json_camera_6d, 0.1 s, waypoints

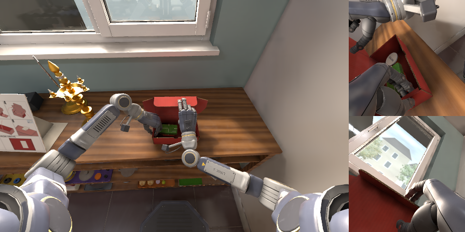R 32 -41 618, -9 -57 82, -2 -82 -57, 40, tips 15 24 124, 23 79 124, 6 79 126, -10 40 64, -21 40 57. L -106 87 667, -3 64 77, -100 0 -5, 3, tips 15 -36 124, 25 -54 126, 6 -55 125, -10 -43 56, -22 -42 51. Base. Head 0 50. Camera 632, 0 -64 -77
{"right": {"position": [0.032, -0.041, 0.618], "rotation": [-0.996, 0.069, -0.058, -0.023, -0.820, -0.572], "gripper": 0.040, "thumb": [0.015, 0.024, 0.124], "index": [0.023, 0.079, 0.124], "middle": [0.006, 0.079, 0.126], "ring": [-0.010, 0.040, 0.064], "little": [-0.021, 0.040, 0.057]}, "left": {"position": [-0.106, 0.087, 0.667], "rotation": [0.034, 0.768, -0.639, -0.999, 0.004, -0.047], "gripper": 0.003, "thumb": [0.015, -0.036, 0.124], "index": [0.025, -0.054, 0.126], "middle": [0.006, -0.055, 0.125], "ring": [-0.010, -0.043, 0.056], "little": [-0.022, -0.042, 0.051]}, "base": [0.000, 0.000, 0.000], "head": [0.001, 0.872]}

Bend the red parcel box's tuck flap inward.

{"right": {"position": [0.034, -0.031, 0.637], "rotation": [-0.996, 0.062, -0.057, -0.020, -0.831, -0.556], "gripper": 0.031, "thumb": [0.015, 0.023, 0.124], "index": [0.023, 0.069, 0.125], "middle": [0.006, 0.070, 0.125], "ring": [-0.010, 0.040, 0.066], "little": [-0.021, 0.040, 0.059]}, "left": {"position": [-0.107, 0.087, 0.666], "rotation": [0.036, 0.767, -0.641, -0.999, 0.005, -0.050], "gripper": 0.000, "thumb": [0.020, -0.074, 0.104], "index": [0.018, -0.032, 0.115], "middle": [0.004, -0.037, 0.114], "ring": [-0.010, -0.044, 0.056], "little": [-0.022, -0.042, 0.051]}, "base": [0.000, -0.001, -0.001], "head": [-0.003, 0.866]}
